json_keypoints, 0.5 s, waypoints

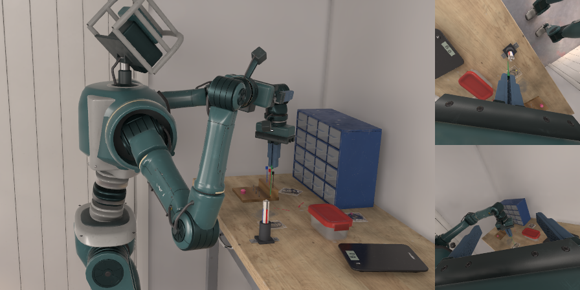R 319 -362 1401, 67 74 -7, 73 -67 -15, 110. L 461 -88 1134, 2 2 -100, -61 80 1, 3. Base. Camera -115 -1514 1576, 26 93 -25, 96 -26 3
{"right": {"points": [239.2, -450.8, 1409.4, 272.2, -318.4, 1410.9, 366.6, -405.5, 1391.1]}, "left": {"points": [459.1, -91.0, 1253.9, 454.0, -79.0, 1134.0, 468.1, -97.4, 1133.8]}, "base": [0.0, 0.0, 0.000]}

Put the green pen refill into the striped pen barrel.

{"right": {"points": [239.3, -450.7, 1409.4, 272.3, -318.3, 1410.9, 366.7, -405.4, 1391.1]}, "left": {"points": [458.1, -90.3, 1251.4, 460.7, -78.3, 1131.6, 460.7, -98.6, 1131.3]}, "base": [-0.1, 0.2, 0.000]}
